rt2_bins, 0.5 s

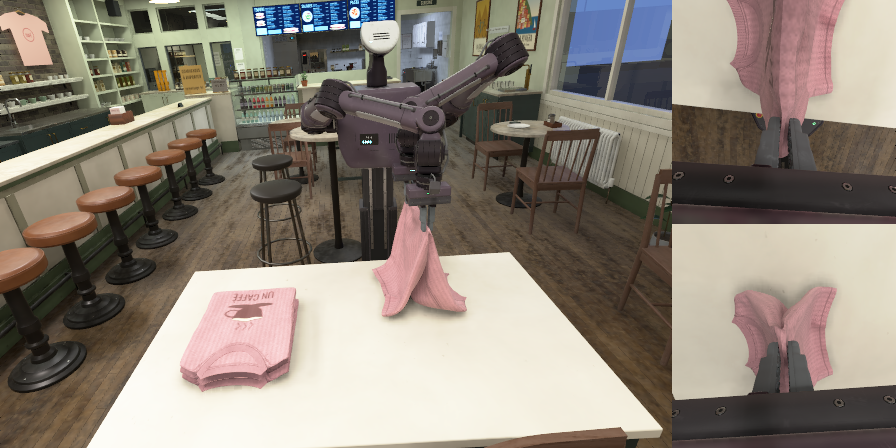R 502 113 288, 0 0 -100, 9 -100 0, 8. L 293 92 287, 0 0 -100, 10 -100 0, 8. Base. Camera 1468 -55 752, -91 -8 -42, -5 100 -7

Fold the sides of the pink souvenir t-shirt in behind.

0 128 128 136 128 128 128 237 128 128 137 128 128 128 237 128 128 128
